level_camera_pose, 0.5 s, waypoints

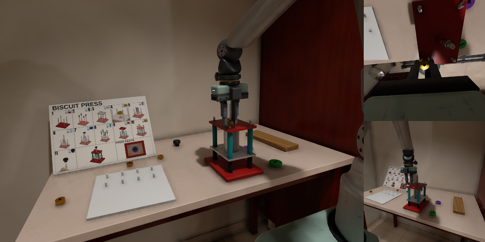R 149 181 683, 0 100 0, 95 0 32, 26. Base. Camera 387, -1 24 97, 100 6 0
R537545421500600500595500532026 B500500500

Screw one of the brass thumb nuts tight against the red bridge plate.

R537547421500600500595500531000
